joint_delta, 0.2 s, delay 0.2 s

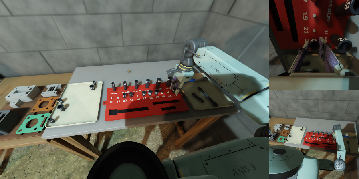R joints 95 104 -80 104 -74 96 -78, 588 -315 46, 0 0 -100, 100 -2 0, 29. Torso joints 580. Base. Camera 235 -13 459, 68 -11 -73, -16 -99 0

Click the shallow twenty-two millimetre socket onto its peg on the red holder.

R499500500499500501500512 B500500500
